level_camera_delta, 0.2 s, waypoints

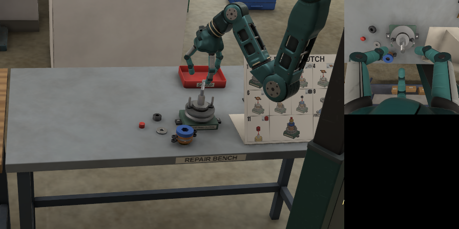R 193 886 1699, 0 100 -1, 95 0 -30, 68, tips 0 -43 152, 37 21 152, -37 21 153. Base. Camera 1087, 5 53 85, 100 -9 0

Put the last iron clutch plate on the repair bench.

R502527506501501500501t500500500i500500500m500500499 B500500500
